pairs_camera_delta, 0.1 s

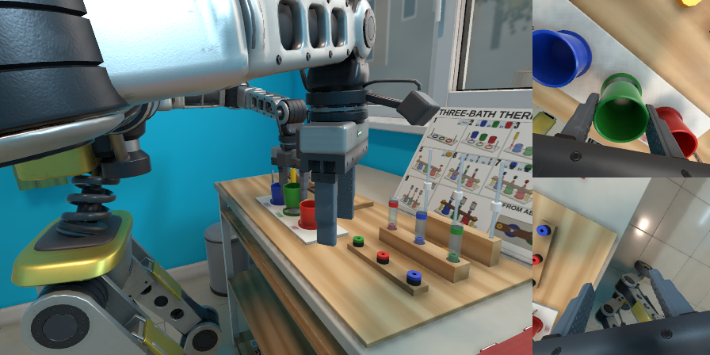R 86 52 369, 6 96 26, -48 26 -84, 68. L 73 40 801, 5 96 26, 72 14 -68, 55. Base. Camera 325, -5 -96 -26

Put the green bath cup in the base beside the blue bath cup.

R: position x=+0 y=+0 z=+0 | L: position x=+1 y=+15 z=+4 rotation rx=+0.0 ry=+0.0 rz=+0.0 grip=-6 | base forward=+0 left=+0 turn_left=+0.0
